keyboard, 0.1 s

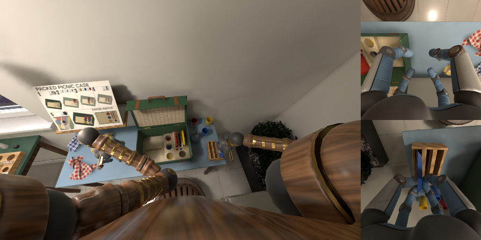R 326 934 336, -2 98 17, -75 -13 64, 7, tips 0 -13 178, 14 1 178, 1 13 178, -11 -1 178. L -420 785 233, 0 100 0, -61 0 -79, 65, tips 0 42 179, 42 0 179, 0 -42 179, -42 0 179. Base. Camera 1083, 0 84 54, 100 0 0

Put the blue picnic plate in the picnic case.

R> r7 x7 index 0 -1 0 middle -1 0 1 ring 0 1 1
